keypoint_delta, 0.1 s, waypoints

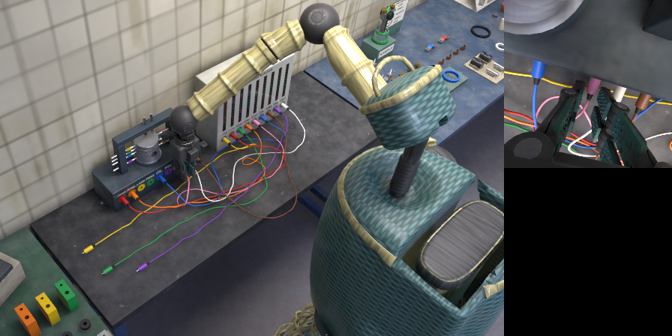R -118 1428 1257, 0 100 1, 73 0 69, 22. Base. Camera 2312, 5 74 67, 100 -7 0

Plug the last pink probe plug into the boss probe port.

R502499499493499499499500505 B500500500
